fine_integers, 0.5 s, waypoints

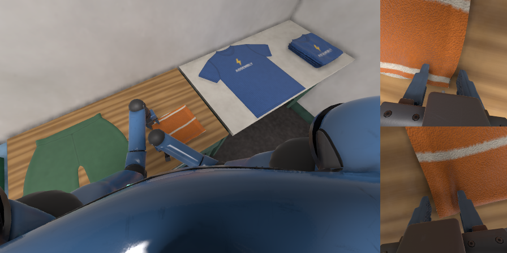R 350 68 190, 12 -9 -99, 34 -93 12, 47. L 513 138 188, 4 -12 -99, -34 93 -12, 49. Base. Camera 90 -12 959, 42 -9 -90, -20 -98 0
34998,6763,18960,29844,5347,1522,4689,51303,13822,18788,-5360,30712,-1881,4891,0,0,0

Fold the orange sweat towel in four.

35020,6664,17921,29844,5359,1357,4689,51164,13972,17808,-5464,30650,-1908,4891,8,3,1
